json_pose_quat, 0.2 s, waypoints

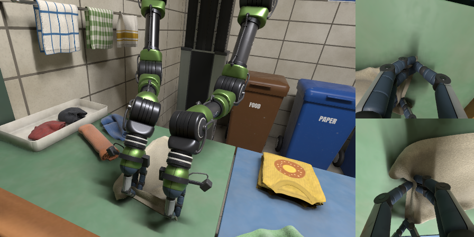R 627 17 820, -3 0 -100, -100 -7 3, 1, tips 0 -12 146, 12 6 147, -12 6 147. L 656 152 825, 0 0 -100, 100 7 0, 0, tips 0 5 145, 12 -6 148, -12 -2 146. Base. Camera 1011 264 1273, -86 -29 -43, -36 93 8
{"right": {"position": [0.627, 0.017, 0.820], "rotation": [0.009, 0.730, -0.684, -0.010], "gripper": 0.001, "thumb": [0.000, -0.012, 0.146], "index": [0.012, 0.006, 0.147], "middle": [-0.012, 0.006, 0.147]}, "left": {"position": [0.656, 0.152, 0.825], "rotation": [0.001, 0.682, 0.731, 0.001], "gripper": 0.000, "thumb": [0.000, 0.005, 0.145], "index": [0.012, -0.006, 0.148], "middle": [-0.012, -0.002, 0.146]}, "base": [0.000, 0.000, 0.000]}

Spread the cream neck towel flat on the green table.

{"right": {"position": [0.627, 0.016, 0.823], "rotation": [0.009, 0.730, -0.684, -0.009], "gripper": 0.000, "thumb": [0.000, 0.000, 0.141], "index": [0.012, -0.004, 0.143], "middle": [-0.012, -0.004, 0.143]}, "left": {"position": [0.655, 0.151, 0.830], "thumb": [0.000, -0.006, 0.140], "index": [0.012, 0.005, 0.143], "middle": [-0.012, 0.006, 0.143]}}
